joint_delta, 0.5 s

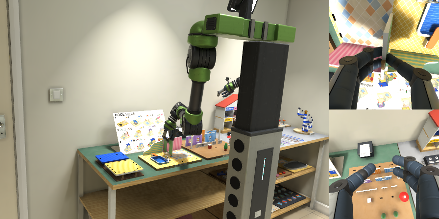R joints 41 12 125 65 -105 71, 546 -419 414, 79 -8 -61, -9 -100 2, 29, tips 0 -24 146, 12 22 147, -12 22 147. L joints -27 8 93 -36 -102 -66, 526 64 123, 24 -13 -96, 4 99 -13, 0, tips 0 9 144, 12 -7 146, -12 -8 146. Torso joints 744. Base. Camera -938 1119 680, 81 -56 -19, -56 -83 5

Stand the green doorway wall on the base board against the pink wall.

R500500500500500500501t500500500i500500500m500500500 L501504488501507504500t500480489i500520489m500518491 B500500500
